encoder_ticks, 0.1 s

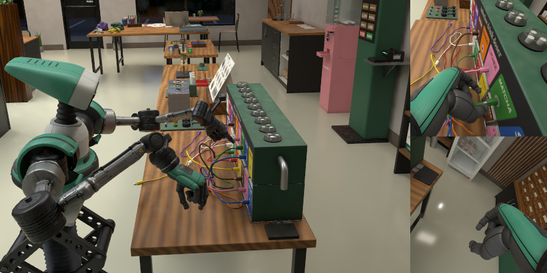R joints 99 83 -69 123 73 -83 48, 475 -328 263, 1 0 -100, 99 -17 1, 14, tips 15 27 124, 15 67 125, 7 43 74, -10 40 66, -21 39 59. L joints 81 36 -59 94 29 -112 148, 640 242 235, 66 -7 -74, 13 -97 20, 14, tips 15 -27 124, 15 -68 126, 6 -43 72, -10 -41 64, -22 -40 59. Torso joints 226. Base. Camera 470 -1383 875, 4 93 -36, 100 -5 -2
3172,2994,1258,3443,2879,1107,2599,14,15,27,124,15,67,125,7,43,74,-10,40,66,-21,39,59,2973,2461,1374,3114,2380,776,3733,14,15,-27,124,15,-68,126,6,-43,72,-10,-41,64,-22,-40,59,226,0,0,2048

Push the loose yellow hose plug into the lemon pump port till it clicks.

3172,2994,1259,3444,2879,1106,2600,14,15,26,124,15,67,125,6,43,73,-10,40,66,-21,39,60,2969,2558,1390,3239,2446,804,3665,13,15,-27,124,15,-67,125,6,-43,74,-10,-41,65,-21,-39,60,225,0,0,2048
